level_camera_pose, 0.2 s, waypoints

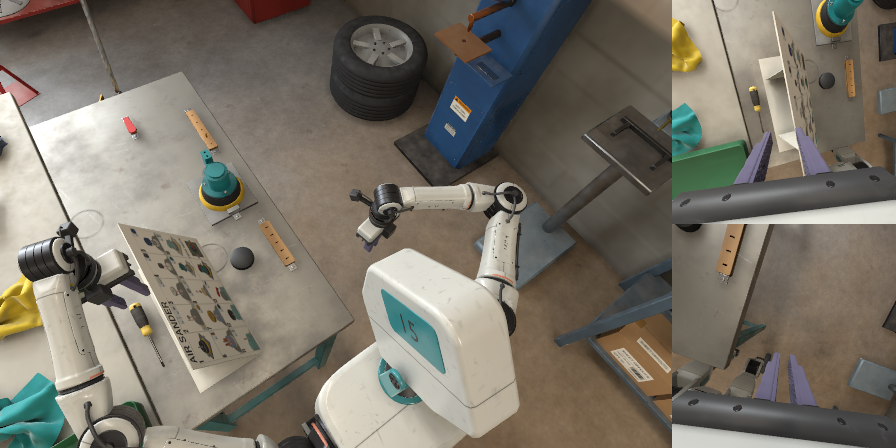R 193 1075 502, 0 100 0, 68 0 73, 16. L -369 889 270, 15 99 8, 84 -17 52, 43. Base. Camera 1203, 7 88 46, 100 -8 0
R548769375500600500568500573016 L408722318515599508584483552043 B500500500

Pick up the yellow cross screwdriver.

R548769375500600500569500573016 L389730317515598510582482554043
